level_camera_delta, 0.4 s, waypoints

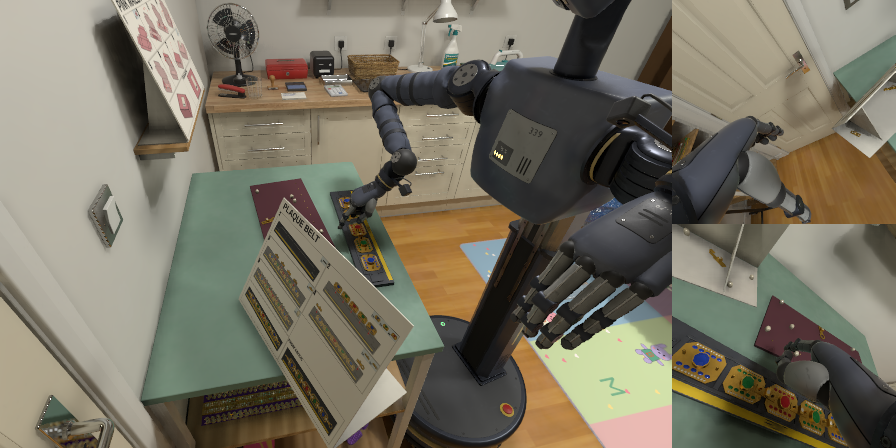R 96 649 826, 0 100 0, -99 0 -12, 0, tips 35 82 95, 29 115 119, 6 40 70, -10 37 66, -23 37 66. L 257 292 242, 0 100 0, 93 0 37, 96, tips 15 12 123, 21 -106 124, 4 -106 125, -13 -107 122, -28 -104 102. Base. Camera 718, 2 62 78, 100 -3 0

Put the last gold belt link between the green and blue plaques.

R504500488499501501500t498496500i500495502m500501494r500500493l501501489 B500500500
